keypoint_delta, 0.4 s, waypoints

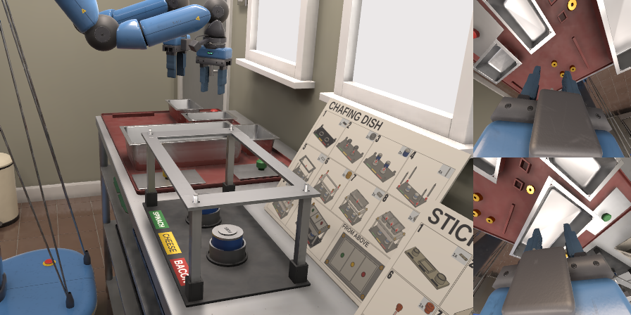R -58 284 1466, -1 100 1, 90 1 -43, 46. L -188 271 1644, -1 100 -1, -44 -1 -90, 46. Base. Camera 490, 1 32 95, 100 -4 0

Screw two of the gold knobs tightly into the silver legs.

R483546554521500524482500477 L462578503527501496474500509
